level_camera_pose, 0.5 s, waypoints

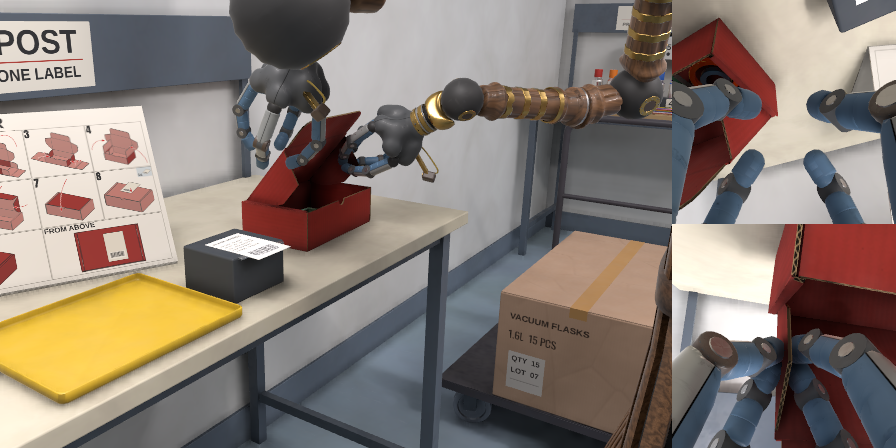R 29 283 1407, -77 51 39, -64 -51 -58, 2, tips 0 -12 178, 13 1 179, 1 10 179, -11 -2 178. L -109 211 1138, -29 90 33, -31 25 -92, 56, tips 0 38 179, 38 0 179, 0 -38 179, -38 0 179. Base. Camera 1264, 0 29 96, 100 0 0
R507571602423551539436449442002t500500500i500500500m500500500r500500500 L473553534471590533469525408056t500500500i500500500m500500500r500500500 B500500500

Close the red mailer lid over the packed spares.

R507572602424552539436450442000t500510494i481490487m503486492r519511488 L468547543487598517446508416056r499500499
